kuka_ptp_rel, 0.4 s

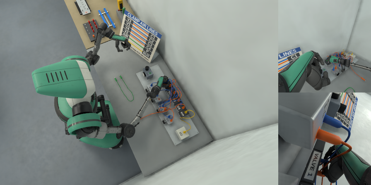R joints 59 15 -63 68 -5 -11 -17, 716 45 87, 96 -2 -29, 6 99 14, 0, tips 12 36 105, 19 56 108, 6 46 63, -11 43 55, -22 41 51. L joints 27 34 31 129 83 -99 34, 408 257 325, 9 -70 -71, -98 9 -20, 12, tips 17 -28 106, 17 -67 108, 7 -44 74, -10 -40 66, -21 -39 59. Torso joints 231. Base. Camera 304 -496 1425, 10 35 -93, 96 -27 0

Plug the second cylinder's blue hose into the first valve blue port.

R: PTP_REL {A1 0.56, A2 0.70, A3 -0.22, A4 1.71, A5 0.57, A6 -0.83, A7 0.09}
R: GRIP(0.5)
L: PTP_REL {A1 -0.10, A2 -0.05, A3 0.36, A4 0.33, A5 0.21, A6 -0.17, A7 0.14}
